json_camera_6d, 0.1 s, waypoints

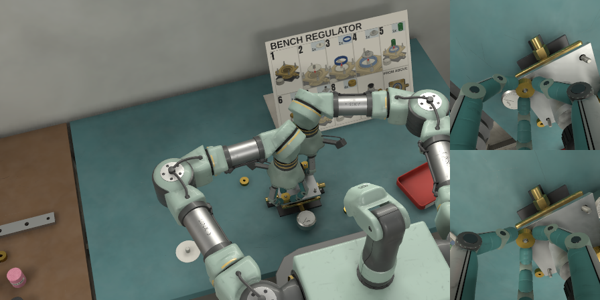R 218 39 1778, 7 61 79, -71 59 -39, 22, tips 0 -19 144, 17 10 145, -15 10 145. L 159 121 1719, 7 61 79, -25 -75 61, 22, tips 0 19 145, 17 -9 145, -16 -11 145. Base. Camera 1523, -7 -61 -79
{"right": {"position": [0.218, 0.039, 1.778], "rotation": [0.700, 0.533, -0.476, -0.711, 0.585, -0.391], "gripper": 0.022, "thumb": [0.000, -0.019, 0.144], "index": [0.017, 0.010, 0.145], "middle": [-0.015, 0.010, 0.145]}, "left": {"position": [0.159, 0.121, 1.719], "rotation": [-0.966, 0.240, -0.098, -0.248, -0.753, 0.609], "gripper": 0.022, "thumb": [0.000, 0.019, 0.145], "index": [0.017, -0.009, 0.145], "middle": [-0.016, -0.011, 0.145]}, "base": [0.000, 0.000, 0.000]}

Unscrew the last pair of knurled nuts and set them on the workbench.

{"right": {"position": [0.218, 0.039, 1.778], "rotation": [0.662, 0.562, -0.496, -0.746, 0.556, -0.365], "gripper": 0.017, "thumb": [0.000, -0.018, 0.145], "index": [0.011, 0.007, 0.143], "middle": [-0.010, 0.006, 0.143]}, "left": {"position": [0.159, 0.120, 1.718], "rotation": [-0.978, 0.200, -0.066, -0.197, -0.764, 0.614], "gripper": 0.006, "thumb": [0.000, 0.015, 0.143], "index": [0.008, -0.005, 0.141], "middle": [-0.010, -0.006, 0.142]}, "base": [0.000, 0.000, 0.000]}
